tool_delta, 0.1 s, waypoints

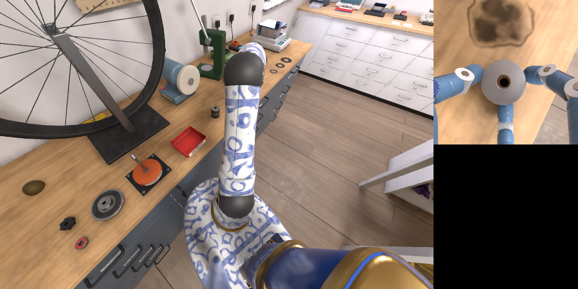R 198 509 746, 12 83 55, 76 28 -59, 44, tips 0 -34 147, 26 14 147, -23 13 147. Base. Camera 554, 0 83 56, 100 0 0

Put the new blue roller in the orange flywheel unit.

R500499500500500500482t500513496i483491493m515491493 B500499500
